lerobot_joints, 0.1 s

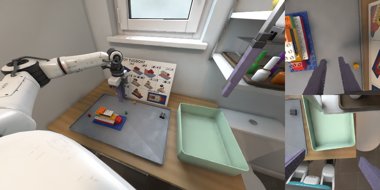R joints 136 25 -106 86 -50 98 -122, 426 -112 359, 0 0 -100, 0 -100 0, 128. L joints 90 67 -88 97 -89 92 -46, 458 388 109, -1 0 -100, 97 26 -1, 29. Torso joints 373. Base. Head 31 40. Camera 142 44 512, 65 40 -64, 52 -85 0
{"right_j1.pos": 135.7, "right_j2.pos": 24.7, "right_j3.pos": -106.0, "right_j4.pos": 85.5, "right_j5.pos": -49.7, "right_j6.pos": 98.4, "right_j7.pos": -122.1, "right_grip.pos": 100, "left_j1.pos": 90.1, "left_j2.pos": 67.1, "left_j3.pos": -88.4, "left_j4.pos": 96.5, "left_j5.pos": -89.3, "left_j6.pos": 92.1, "left_j7.pos": -45.6, "left_grip.pos": 23, "t1.pos": 373.1, "forward.pos": 0.0, "left.pos": 0.0, "turn_left.pos": 0.0, "pan.pos": 31.4, "tilt.pos": 40.0}

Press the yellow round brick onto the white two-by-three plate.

{"right_j1.pos": 135.7, "right_j2.pos": 24.7, "right_j3.pos": -106.0, "right_j4.pos": 85.5, "right_j5.pos": -49.7, "right_j6.pos": 98.4, "right_j7.pos": -122.1, "right_grip.pos": 100, "left_j1.pos": 87.3, "left_j2.pos": 58.1, "left_j3.pos": -88.8, "left_j4.pos": 86.1, "left_j5.pos": -91.4, "left_j6.pos": 88.6, "left_j7.pos": -47.1, "left_grip.pos": 23, "t1.pos": 373.1, "forward.pos": 0.0, "left.pos": 0.0, "turn_left.pos": 0.0, "pan.pos": 31.4, "tilt.pos": 40.0}
